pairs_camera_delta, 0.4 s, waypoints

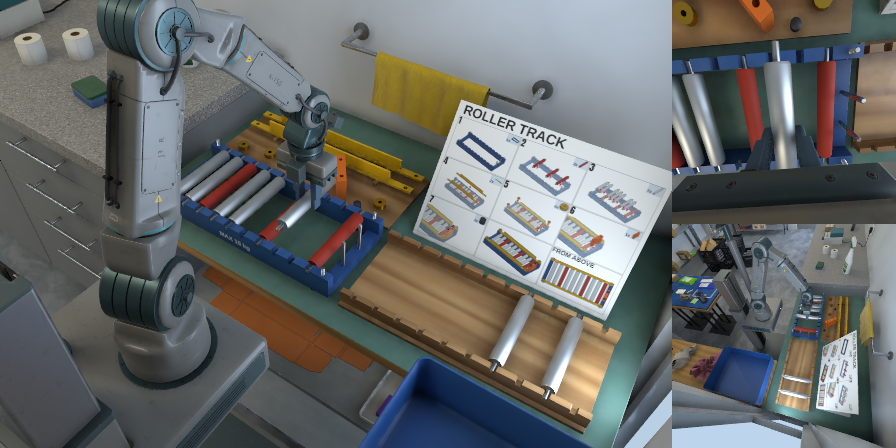R -57 -50 1171, -1 71 70, 83 40 -39, 27. Base. Camera 912, 1 -71 -70

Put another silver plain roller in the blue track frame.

position x=-74 y=-15 z=+54 rotation rx=+0.1 ry=-0.2 rz=+0.1 grip=-27
